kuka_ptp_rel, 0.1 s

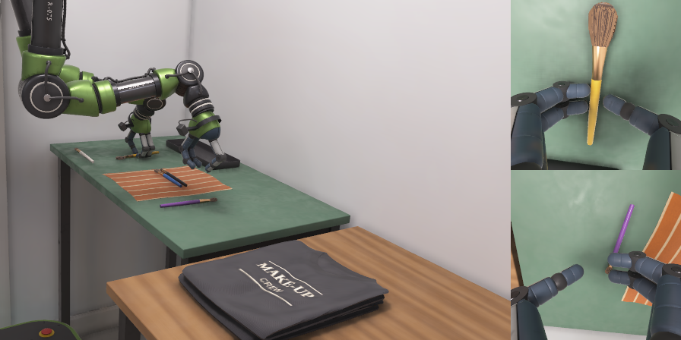R joints 9 -11 115 -36 -85 -117, 401 -340 113, 0 0 -100, -26 97 0, 28, tips 0 -23 129, 12 22 131, -12 22 131. L joints -16 8 75 -36 -100 -66, 476 177 0, 0 1 -100, -17 99 1, 15, tips 0 17 128, 12 -15 130, -12 -16 130. Torso joints 748. Base. Camera -342 -1498 534, 60 75 -28, 80 -60 10

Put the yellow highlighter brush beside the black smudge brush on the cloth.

R: GRIP(27.9)
L: GRIP(8.4)
L: SET_thumb({thumb_x 0.0, thumb_y -1.4, thumb_z -0.1})
L: SET_index({index_x 0.0, index_y 2.6, index_z 0.0})
L: SET_middle({middle_x 0.0, middle_y 1.5, middle_z -0.2})
